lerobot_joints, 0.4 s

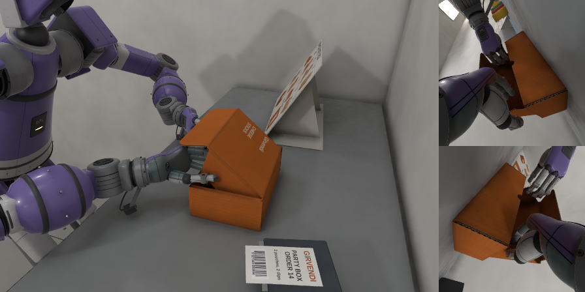R joints 80 50 -77 118 -46 -38 21, 592 -79 959, 99 -12 0, 12 98 15, 0, tips 15 43 123, 22 55 125, 5 57 124, -13 58 121. L joints 70 63 -71 127 -52 -36 28, 545 138 955, 99 13 -3, -13 98 -16, 48, tips 15 -15 125, 21 -78 125, 4 -78 125, -12 -79 122. Torso joints 375. Base. Camera 794 -613 1336, -29 83 -47, 94 34 0
{"right_j1.pos": 79.8, "right_j2.pos": 49.7, "right_j3.pos": -77.1, "right_j4.pos": 118.0, "right_j5.pos": -45.7, "right_j6.pos": -38.1, "right_j7.pos": 21.2, "right_grip.pos": 0, "right_thumb_x.pos": 15.4, "right_thumb_y.pos": 43.2, "right_thumb_z.pos": 123.4, "right_index_x.pos": 21.6, "right_index_y.pos": 55.0, "right_index_z.pos": 124.8, "right_middle_x.pos": 4.6, "right_middle_y.pos": 56.8, "right_middle_z.pos": 124.3, "right_ring_x.pos": -12.6, "right_ring_y.pos": 57.8, "right_ring_z.pos": 120.8, "left_j1.pos": 69.9, "left_j2.pos": 63.0, "left_j3.pos": -71.1, "left_j4.pos": 127.5, "left_j5.pos": -52.0, "left_j6.pos": -36.1, "left_j7.pos": 27.7, "left_grip.pos": 50, "left_thumb_x.pos": 15.2, "left_thumb_y.pos": -15.2, "left_thumb_z.pos": 124.7, "left_index_x.pos": 21.0, "left_index_y.pos": -78.0, "left_index_z.pos": 125.3, "left_middle_x.pos": 4.0, "left_middle_y.pos": -78.2, "left_middle_z.pos": 125.2, "left_ring_x.pos": -12.5, "left_ring_y.pos": -78.9, "left_ring_z.pos": 121.5, "t1.pos": 375.5, "forward.pos": 0.0, "left.pos": 0.0, "turn_left.pos": 0.0}

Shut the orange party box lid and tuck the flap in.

{"right_j1.pos": 79.7, "right_j2.pos": 49.7, "right_j3.pos": -77.1, "right_j4.pos": 117.9, "right_j5.pos": -45.9, "right_j6.pos": -38.1, "right_j7.pos": 21.3, "right_grip.pos": 0, "right_thumb_x.pos": 18.8, "right_thumb_y.pos": 67.0, "right_thumb_z.pos": 111.5, "right_index_x.pos": 20.1, "right_index_y.pos": 40.6, "right_index_z.pos": 118.5, "right_middle_x.pos": 4.8, "right_middle_y.pos": 50.6, "right_middle_z.pos": 121.3, "right_ring_x.pos": -11.6, "right_ring_y.pos": 56.2, "right_ring_z.pos": 119.6, "left_j1.pos": 66.2, "left_j2.pos": 77.9, "left_j3.pos": -65.4, "left_j4.pos": 132.9, "left_j5.pos": -55.2, "left_j6.pos": -29.4, "left_j7.pos": 44.4, "left_grip.pos": 50, "left_thumb_x.pos": 15.2, "left_thumb_y.pos": -15.3, "left_thumb_z.pos": 124.7, "left_index_x.pos": 21.9, "left_index_y.pos": -77.5, "left_index_z.pos": 125.2, "left_middle_x.pos": 4.5, "left_middle_y.pos": -77.8, "left_middle_z.pos": 125.0, "left_ring_x.pos": -12.5, "left_ring_y.pos": -79.5, "left_ring_z.pos": 121.4, "t1.pos": 375.5, "forward.pos": 0.0, "left.pos": 0.0, "turn_left.pos": 0.0}
